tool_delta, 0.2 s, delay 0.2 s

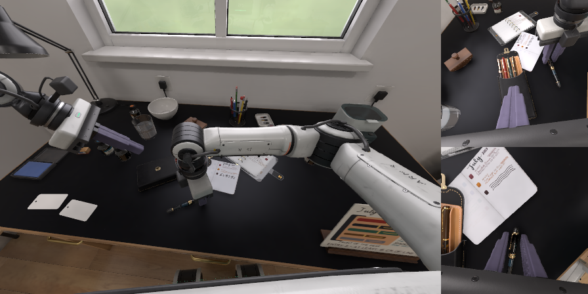R -64 466 200, 0 100 0, 39 0 -92, 26. L -248 330 290, 55 82 18, 32 0 -95, 0. Base. Camera 483, 0 74 67, 100 0 0

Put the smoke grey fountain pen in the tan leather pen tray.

R500500490500501500503 L500500500500500500501
